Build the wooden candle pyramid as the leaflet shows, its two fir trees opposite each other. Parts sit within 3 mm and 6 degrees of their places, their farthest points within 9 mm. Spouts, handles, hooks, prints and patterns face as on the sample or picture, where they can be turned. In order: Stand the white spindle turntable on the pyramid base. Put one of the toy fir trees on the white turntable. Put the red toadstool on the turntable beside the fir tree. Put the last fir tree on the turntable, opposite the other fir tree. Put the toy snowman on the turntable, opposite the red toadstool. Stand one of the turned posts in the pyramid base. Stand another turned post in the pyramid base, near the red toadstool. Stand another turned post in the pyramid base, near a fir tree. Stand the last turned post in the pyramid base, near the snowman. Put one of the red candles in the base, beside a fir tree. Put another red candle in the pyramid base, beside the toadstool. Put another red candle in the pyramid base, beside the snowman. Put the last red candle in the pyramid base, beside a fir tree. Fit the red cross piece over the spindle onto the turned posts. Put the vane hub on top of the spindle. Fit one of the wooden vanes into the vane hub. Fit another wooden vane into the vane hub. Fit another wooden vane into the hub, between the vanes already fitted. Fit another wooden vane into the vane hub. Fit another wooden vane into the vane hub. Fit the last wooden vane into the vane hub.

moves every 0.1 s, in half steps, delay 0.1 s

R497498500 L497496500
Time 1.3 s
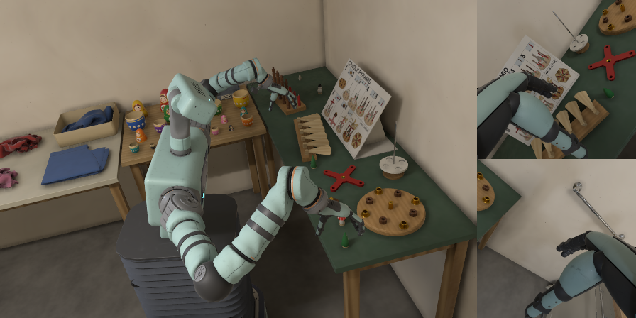C535 R532696439500600500600500496080t513490603i518589604m503590605e455691406 L511708628500600500400500504081t513510603i518411604m503410605e434696670

B502503497
L497498500 B506512490
B512524481
B518534472
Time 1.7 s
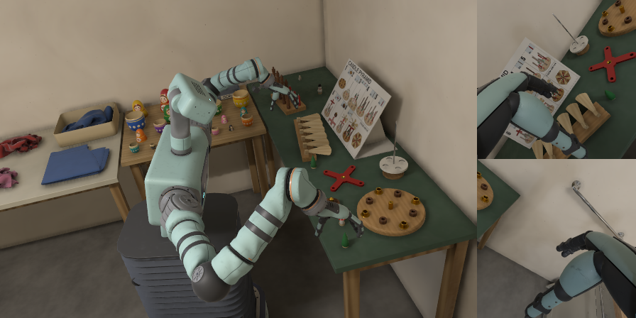C535 R531696438500600501600500493080t513490603i518589604m503590605e454691410 L516707628501600501400500507081t513510603i518411604m503410605e441696674

B524543465
B528549460
B529553457
B530554456
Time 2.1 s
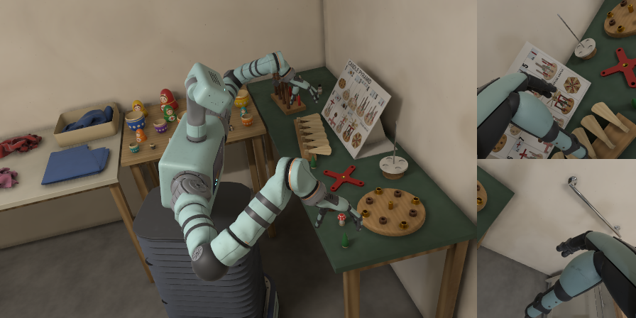C535 R533696446500600500598500481080t513490603i518589604m503590605e452691425 L540709636500600500402500519081t513510603i518411604m503410605e470696689

B529552457
B527548460
B523542465
B518533473
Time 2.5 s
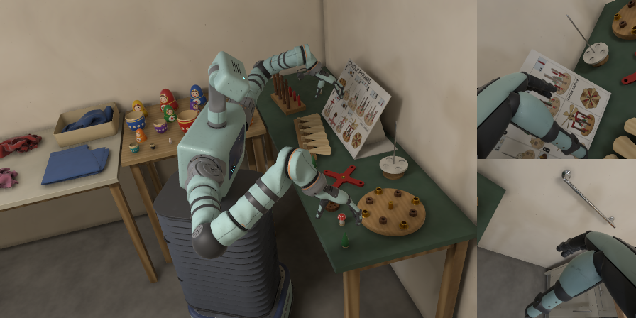C535 R534696452500600500595500469080t513490603i518589604m503590605e450691441 L565709640500600500405500531081t513510603i518411604m503410605e501696700

B512523482
B506511491
hold
hold
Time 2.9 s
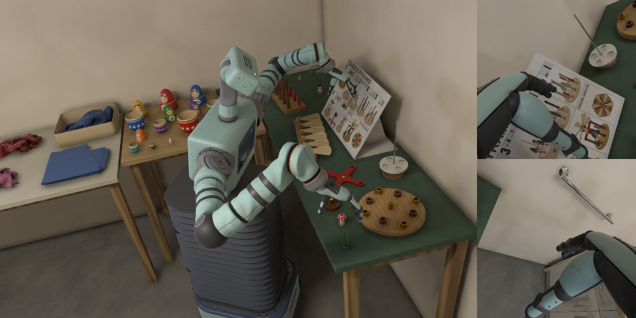C535 R534696453500600500594500466080t513490603i518589604m503590605e450691445 L572709640500600500406500534081t513510603i518411604m503410605e511696703

hold
hold
hold
hold
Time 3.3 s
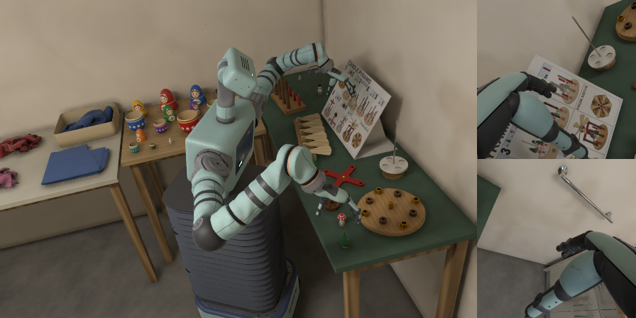C535 R534696453500600500594500466080t513490603i518589604m503590605e451691445 L571708639500600500406500534081t513510603i518411604m503410605e510696703

hold
hold
hold
Lt500504499i500495498m500498499
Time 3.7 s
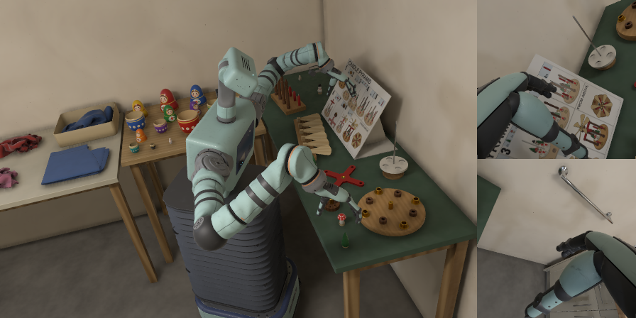C535 R534696453500600500594500466080t513490603i518589604m503590605e451691445 L571708639500600500406500534081t513510603i518411604m503410605e510696703

Lt499511494i500488493m500491495
Lt500517490i500484490m500486491
Lt500516488i500485489m500485490
Lt501511491i500488491
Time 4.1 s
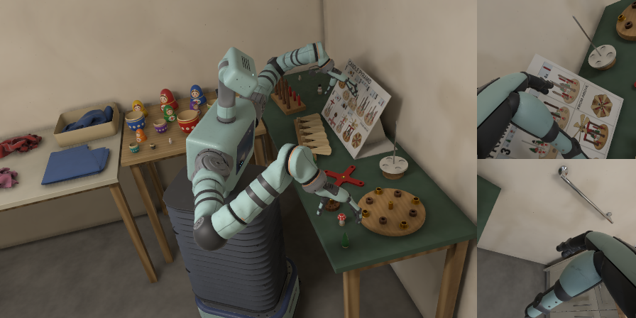C535 R534696453500600500594500466080t513490603i518589604m503590605e451691445 L571708640500600500406500534081t512523597i518400599m503400599e510696703

Lt500506494i500492492m500491493
Li500496495
Li500499498
Lm500499499
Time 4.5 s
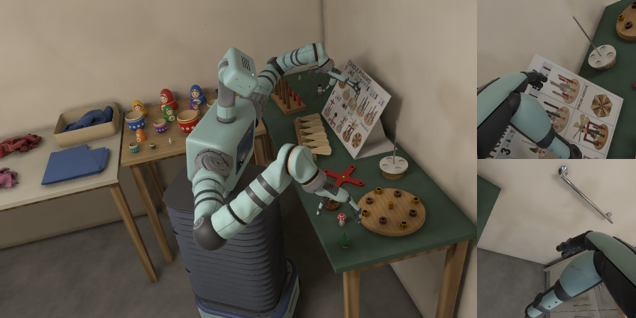C535 R534696453500600500594500466080t513490603i518589604m503590605e451691445 L571708639500600500406500534081t513531589i518390590m503389591e510696703

Le515520496
Re503502500 Le526538491
Le529546489
Le531546484
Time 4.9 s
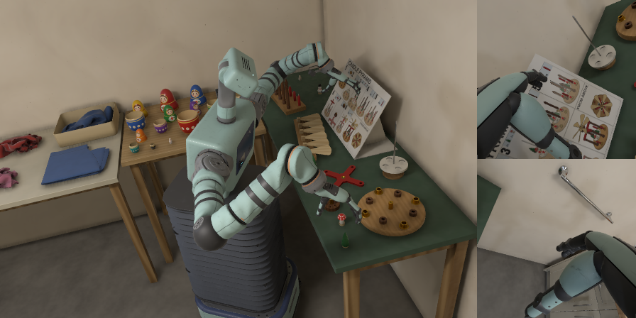C535 R534696453500600500594500466080t513490603i518589604m503590605e451691445 L571708640500600500406500534081t513531589i518390590m503389591e515703701

Le533544480
Le524532485
hold
hold
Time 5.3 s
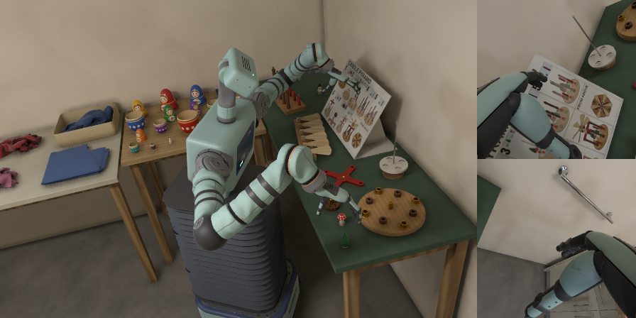C535 R534696453500600500594500466080t513490603i518589604m503590605e451691445 L571708640500600500406500534081t513531589i518390590m503389591e519710698

hold
L500500490t500498502i500502502m500502502
L504506476i500502501m500501500
L510514455502504499500t500491506i500507504m500504502
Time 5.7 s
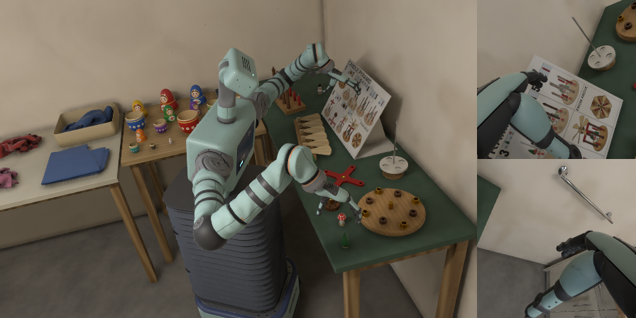C535 R534696453500600500594500466080t513490603i518589604m503590605e451691445 L572709637500600500406500534081t513530590i518391591m503390592e520708698

L514520436503506497500t500497502i500501501m500501501e538484476
L517528421505510496500t500493504i500505503m500503502e550486466
L520536411506512495500t500503498i500499500m500501501e563498453
L523542408506514495500t500499501i500502502m500502501e573522437
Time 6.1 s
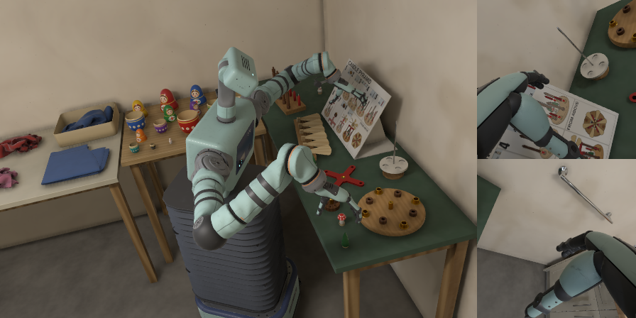C535 R534696453500600500594500466080t513490603i518589604m503590605e451690445 L575715623502600504408500539081t513524594i518395593m503393593e527705694

L526542406506516495500t500491505i500507504m500504502e574540426
L524544404508516494500t500501500i500501500m500500501e569550417
L524546407508518494500t500504498i500497498e559556412
L527548410506518492500e546560412
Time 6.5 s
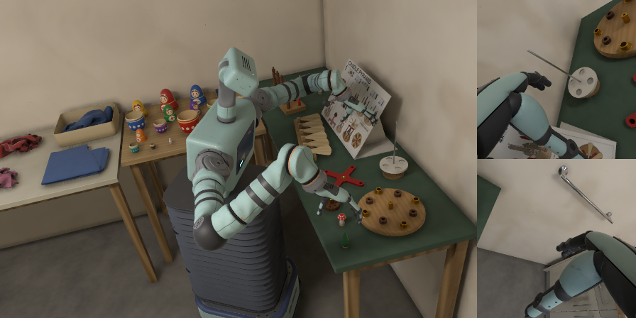C535 R534696453500600500594500466080t513490603i518589604m503590605e451690445 L582725603506599510413500549081t513522596i518398595m503395595e542711679

L531550412508518491500e535562411
L535550417509520490500
L540552426509524490500
L545554444508524488500
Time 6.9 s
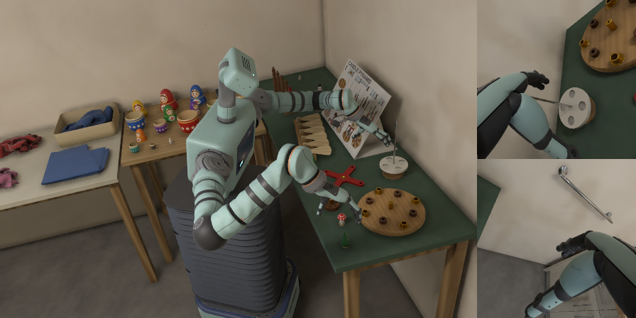C535 R534696453500600500594500466080t513490603i518589604m503590605e450690445 L590736584513598516421501561081t513527593i518394593m503393594e551723660

L547552466508522488500
L543544485507518489500
L536536499504512492500
L525526505502506496500
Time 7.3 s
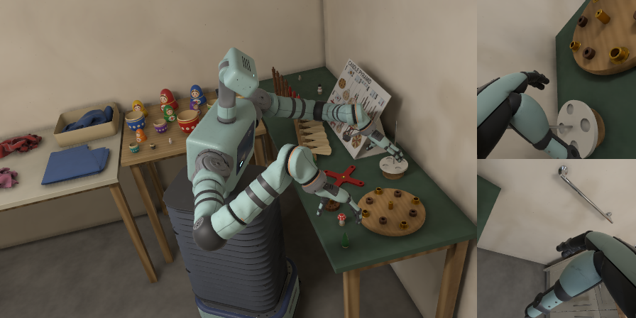C535 R534696453500600500594500466080t513490603i518589604m503590605e450690445 L601748578523595519432502573081t513527593i518394593m503393594e550732651

L516518507
L507508505500502497500
hold
L497496503500500500500
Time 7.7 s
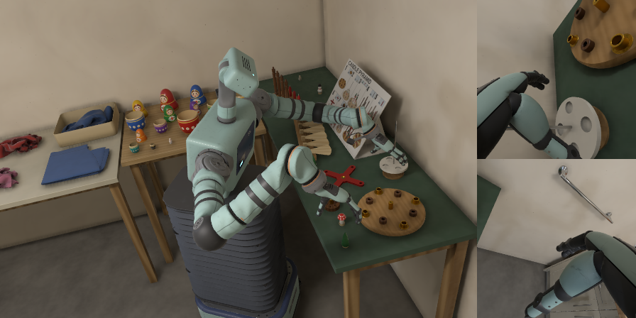C535 R534696453500600500594500466080t513490603i518589604m503590605e450690445 L603751578524595519433502574081t513527593i518394593m503393594e549733652

hold
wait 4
L498494504
hold
hold
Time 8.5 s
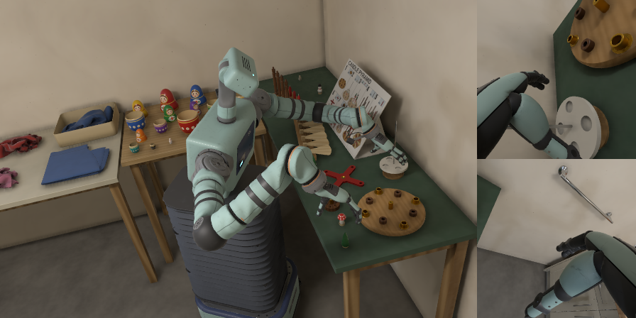C535 R534696453500600500594500466080t513490603i518589604m503590605e450690445 L603750579524595520433502574081t513527593i518394593m503393594e550733652

hold
L505510503
L514526507
L520540515
L524548522t500497502i500502502m500503502
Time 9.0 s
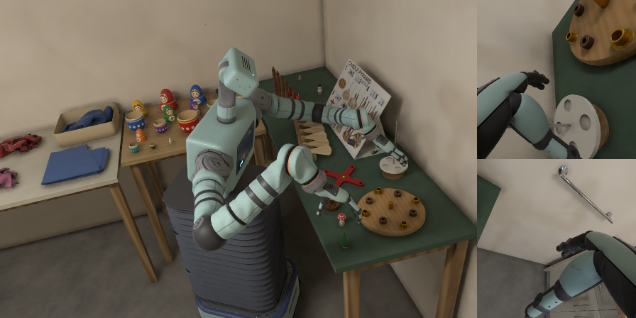C535 R534696453500600500594500466080t513490603i518589604m503590605e450690445 L605755580524595520433502574081t513527593i518394593m503393594e548735652

L519542520t500495504i500505504m500505504
L513530515
L508514509t500498502i500501501m500501500
Lt500498500i500502501m500501500
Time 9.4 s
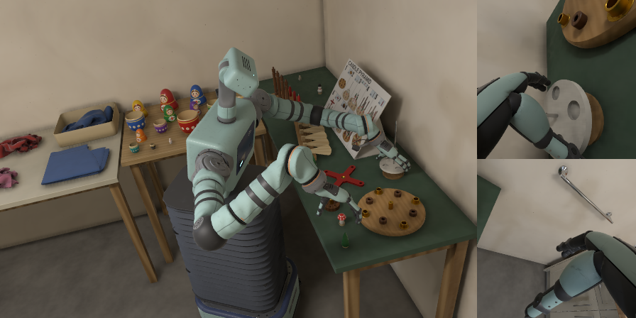C535 R534696453500600500594500466080t513490603i518589604m503590605e450690445 L609763583524595520432502574081t512523596i518398597m503398598e546738654

Lt500502499m500501501
Lm500500501
Lt500498501i500503502m500501501
Lt500498501i500504503m500505503
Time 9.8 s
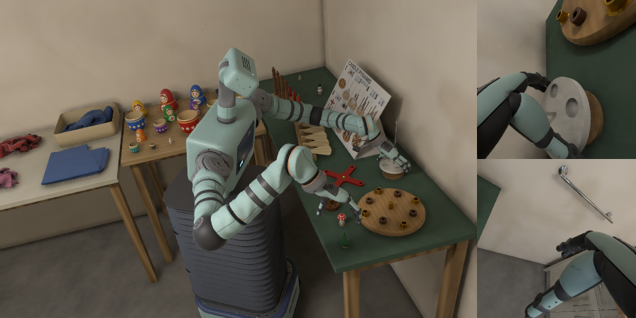C535 R534696453500600500594500466080t513490603i518589604m503590605e450690445 L610764583524595520433502574081t513524596i518400597m503398598e546738654

Lt500496502i500504503m500506503
Lt500496502i500505503m500505503
Lt500496502m500505503
Lt500497502i501500500m500504503
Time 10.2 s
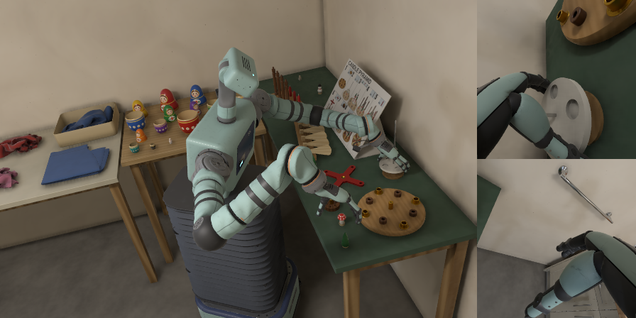C535 R534696453500600500594500466080t513490603i518589604m503590605e450690445 L610763583524595520433502574081t512519598i518404601m503404602e546738654

Lt500501500m500503502
Lt500499500i500503501m500501499
Lt500495502i499506503m500502500
Lt500491503i499508503m500503500
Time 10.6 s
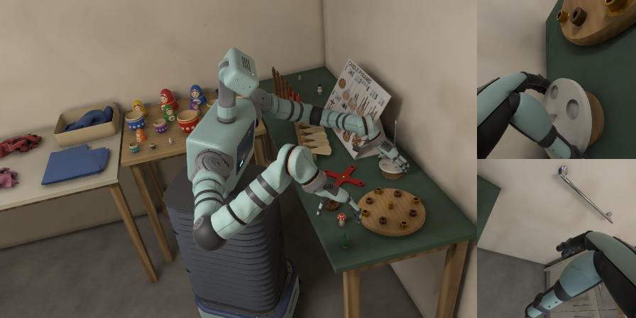C535 R534696453500600500594500466080t513490603i518589604m503590605e450690445 L610763583524595519433502574081t513519599i518405601m503405602e546738654

hold
Lt500491503i500508503m500505501
Li500508503
hold
L498496501
L498484501
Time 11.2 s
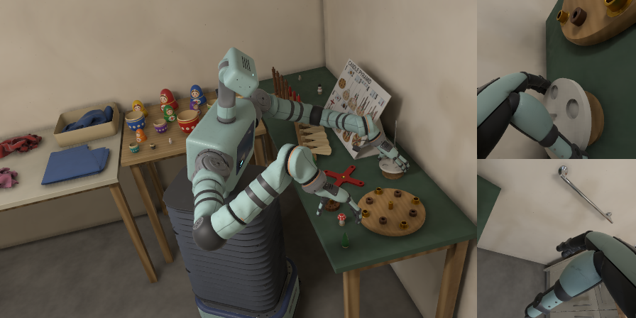C535 R534696453500600500594500466080t513490603i518589604m503590605e450690445 L609763583524595520432502574081t513516600i518405601m503405602e546737654

L498470501
L498452501
L498438501
L498446501
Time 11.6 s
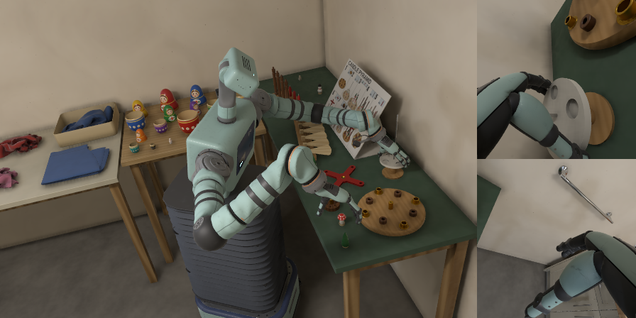C535 R534696453500600500594500466080t513490603i518589604m503590605e450690445 L610754583524595519433502574081t513516600i518405601m503405602e549733654

L498462501
L498480501
Lt498493502i499509503m501506501
hold
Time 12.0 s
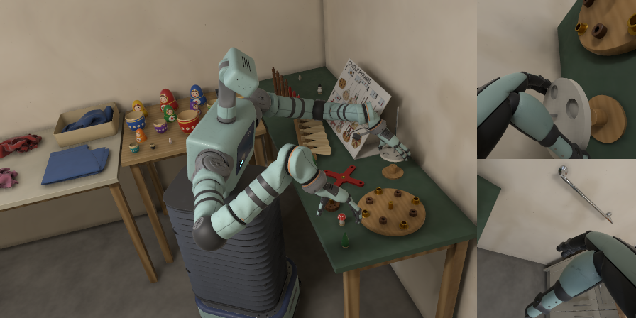C535 R534696453500600500594500466080t513490603i518589604m503590605e450690445 L610750583524595520433502574081t513516600i518405601m503405602e550731654

L497496503
hold
Le507472512
Le515440524
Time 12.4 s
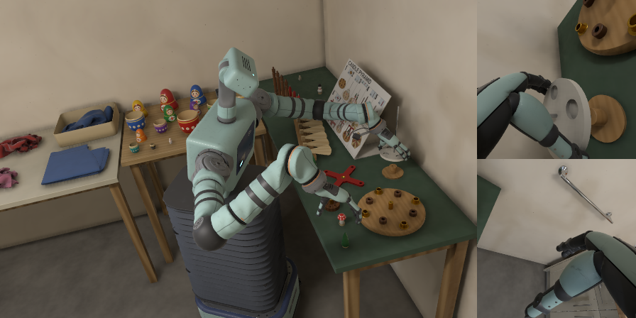C535 R534696453500600500594500466080t513490603i518589604m503590605e450690445 L609750583524595519433502574081t512516600i518406601m503406602e550729655

L498496501e516426526
Le514426520
Le512428514
Le509428508
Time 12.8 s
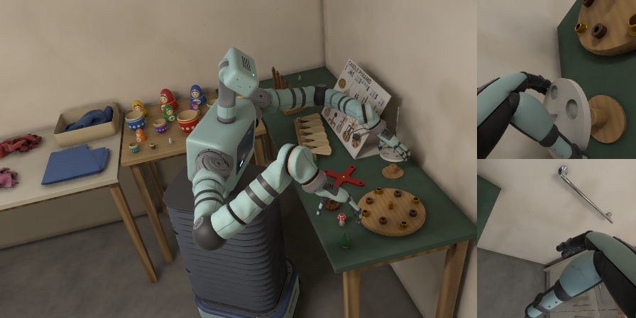C535 R534696453500600500594500466080t513490603i518589604m503590605e450690445 L610750583525595520432502574081t512516600i518406601m503406602e553716659

L498496504e507432502
Le504450499
hold
hold
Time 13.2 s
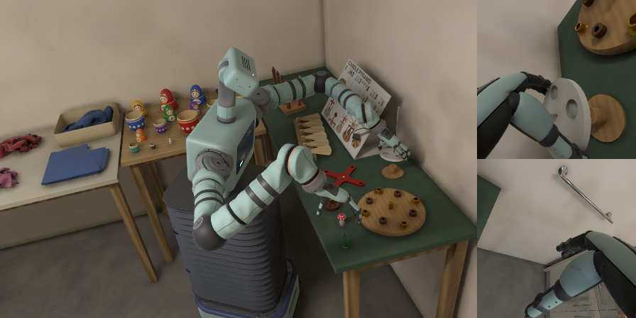C535 R534696453500600500594500466080t513490603i518589604m503590605e450690445 L609750583524595519433502574081t512516600i518406601m503406602e554702661

hold
L498486501
L496474498
L489472481t499494502m501506502
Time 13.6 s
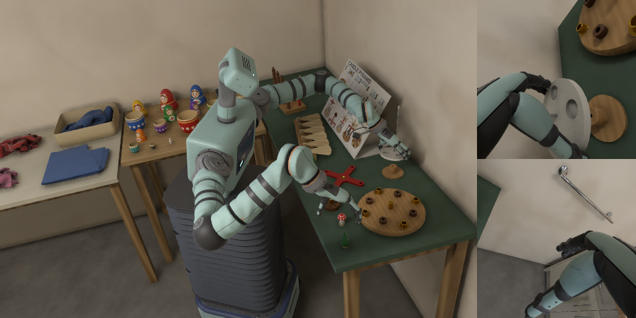C535 R534696453500600500594500466080t513490603i518589604m503590605e450690445 L609747583524595520433502574081t512516600i518406601m503406602e554701661

L481476461
L473482439
L468484420500502500500
L467486413
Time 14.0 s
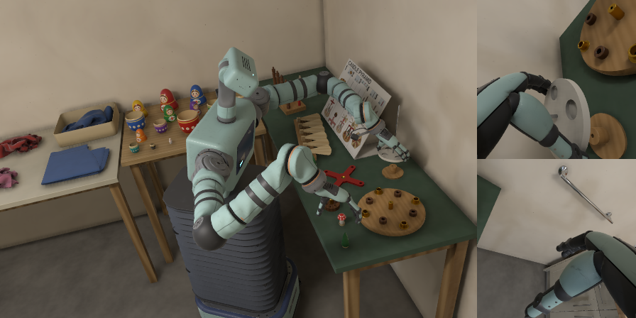C535 R534696453500600500594500466080t513490603i518589604m503590605e450690445 L605744573524595519433502574081t512517600i518406601m504406603e557700655

L469490409e516498419
L469492406499502498500e512498414
L470494405
L472498406499502498500
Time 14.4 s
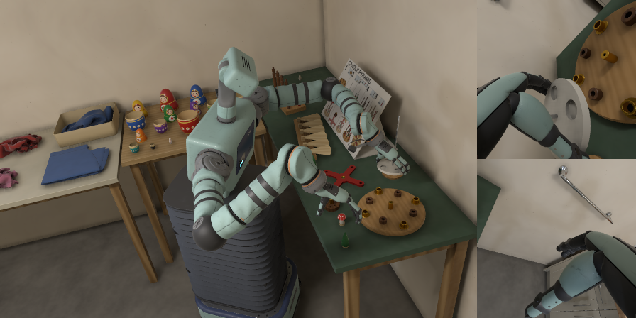C535 R534696453500600500594500466080t513490603i518589604m503590605e450690445 L598743549525595519434502575081t512517600i518406602m504406603e561700633

L471502409499504498500
L475510422
L476518437
L484524462498502501500
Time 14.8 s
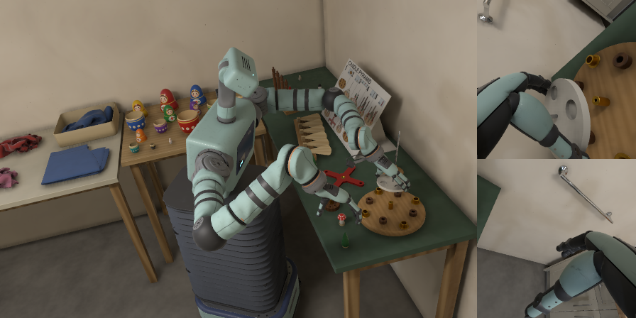C535 R534696452500600500594500466080t513490603i518589604m503590605e450690445 L593746531525595519435502576081t512517600i518406602m504406603e559702616

L492522481t500493502m500505501
L496512495
L497502503499500498500
L497496503
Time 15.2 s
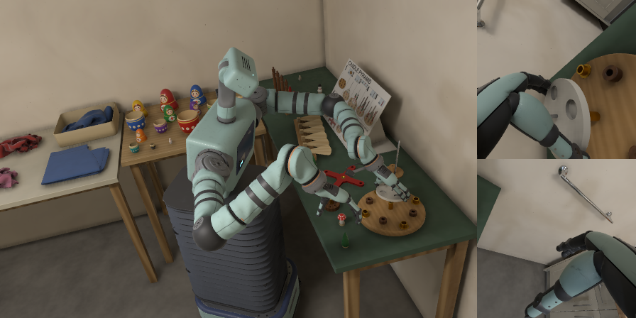C535 R534696453500600500594500466080t513490603i518589604m503590605e450690445 L592749529525595518435502576081t513517600i518406601m504406603e558704613

hold
hold
hold
L498498501503502495500
L496500501508504488500
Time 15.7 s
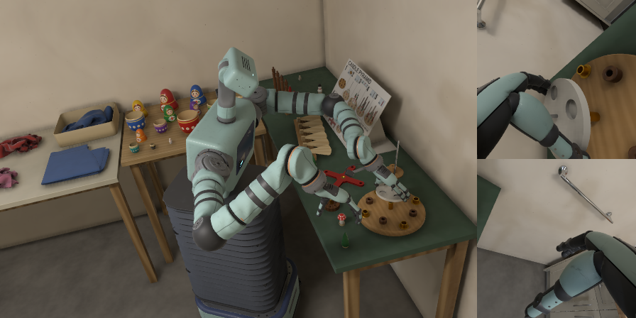C535 R534696452500600500594500466080t513490603i518589604m503590605e450690445 L592749528525595518435502576081t513517600i518406601m504406603e558704613

L494500499510504487500
L494500499509502490500
L496504501
L497506503
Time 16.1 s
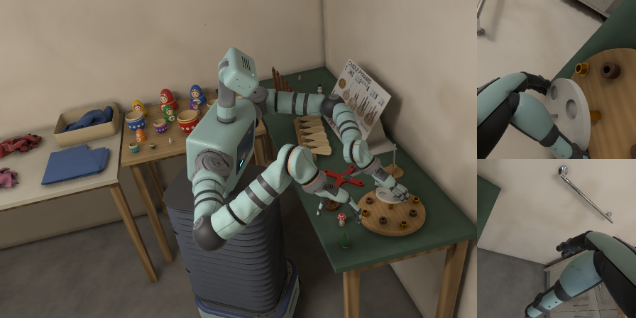C535 R534696452500600500594500466080t513490603i518589604m503590605e450690445 L591750528534591525437502578081t513517600i518406601m504406603e558704610

L500508503
L500512503
L497516503
L498520501
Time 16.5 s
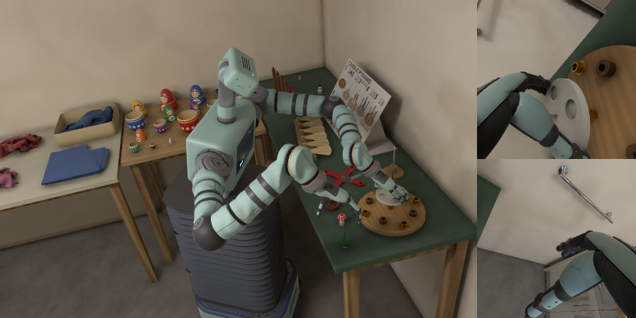C535 R534696453500600500594500466080t513490603i518589604m503590605e450690445 L591753528534591525437502578081t513517600i518406601m503406603e557706610

L500520503t498494502i500509503
L498518504
L497512503
L498506501
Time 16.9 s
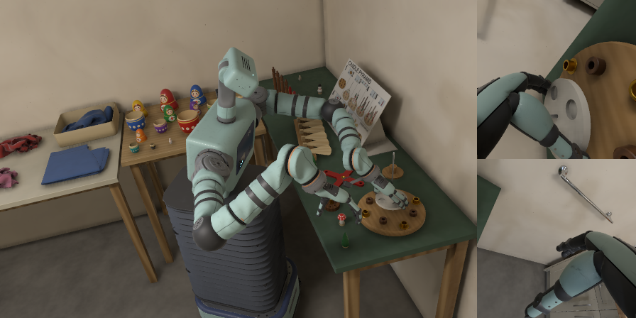C535 R534696452500600500594500466080t513490603i518589604m503590605e450690445 L591758528534591525437502578081t512517600i519406602m503406603e557709610

L500502503
hold
hold
L497498503t499495501i499506502m500503500
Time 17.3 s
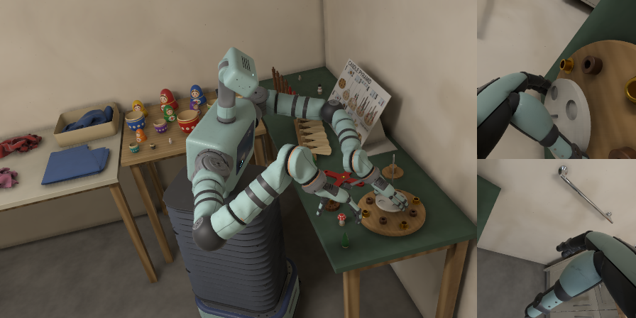C535 R534696452500600500594500466080t513490603i518589604m503590605e450690445 L591759528534591525437502578081t512517600i519407602m504406603e557709610

Lt500498501i500502501m500501501
Lt500501500i500499500m500499500
Lt500502499i500499499m500499499
Lt499502499i500499499m500498499
Lt499502498i500498498m500498498
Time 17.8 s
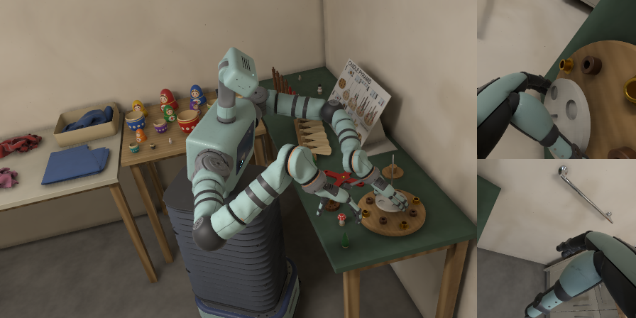C535 R534696452500600500594500466080t513490603i518589604m503590605e450690445 L591759528534591525437502578081t512519599i519404601m504404602e557709610

Lt500504496i500494496m500494495
Lt501506495i499492494m500492493
Lt500505497m500493495
Lt501503498
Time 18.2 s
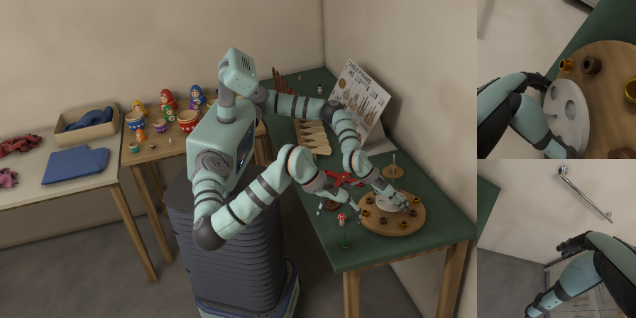C535 R534696452500600500594500466080t513490603i518589604m503590605e450690445 L591759528534591525437502578081t512525595i518397595m503397596e557709610

R498498504t500502501i500498501m500497500 L497494503
R502506514t500508501i500492501m500492500 L489486496e500490490
R505520525500498500500t500511501i500489501m500488500 L479478487e497484484
R510538541499494498500t500512500i500488500m500488500 L466468478
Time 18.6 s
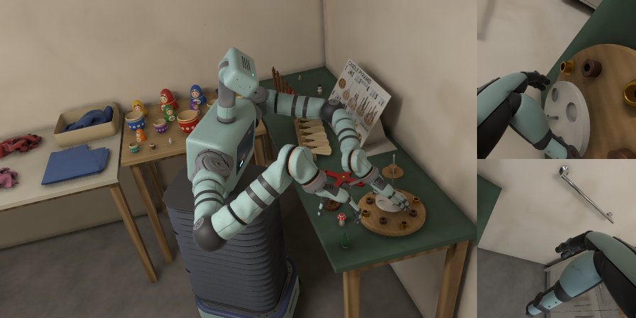C535 R535698454500600500594500466076t513495604i518583606m503584605e450691445 L590758527534591525437502578081t513526594i518396594m503396596e557708609

R513552554499490498500t500512500i500489500m500488500 L460460476
R514564564499488498500t500503500i500499500m500499500 L460462489
R516570570499486498500t500515500i500491500m500494500e527552501 L460466508
R518572568497486497500t500504500i500496500 L456464534
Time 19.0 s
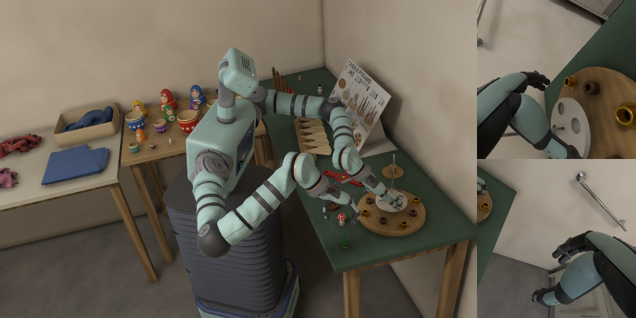C535 R538711466501600499596499473056t513505605i518574606m503574605e452696445 L582750523534591524437502578081t513526594i518396594m503396596e556704605

R518572568500486497500 L453460560498500504500
R516570570500486497500t500507499i500496499m500497499 L461456579495500509500
R516572570499486498500t500499500i500500499m500499500 L474456594490500513500
R517572567497486497500i500501500e532568517 L491462601490500516500
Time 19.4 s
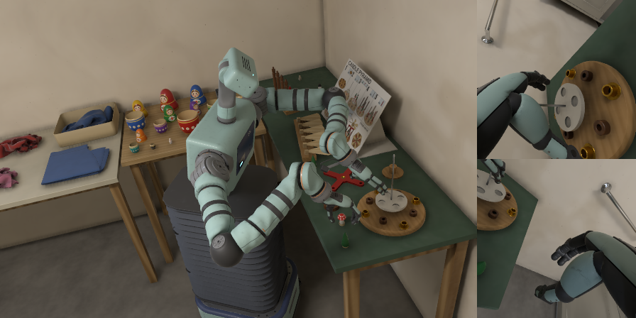C535 R542729482503600498599497485040t513514604i518567605m504569605e460711447 L572741539529594520438503578081t513526594i518396594m503396596e560699622

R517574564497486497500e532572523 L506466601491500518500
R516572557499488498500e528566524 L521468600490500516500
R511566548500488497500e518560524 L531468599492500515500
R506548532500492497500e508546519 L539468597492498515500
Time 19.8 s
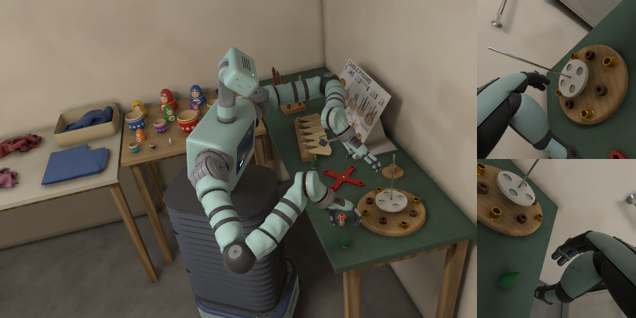C535 R546746494505600497600495495045t513511605i518569605m504569605e465725451 L576735560519597512438502578081t513526594i518396594m503396596e559696648

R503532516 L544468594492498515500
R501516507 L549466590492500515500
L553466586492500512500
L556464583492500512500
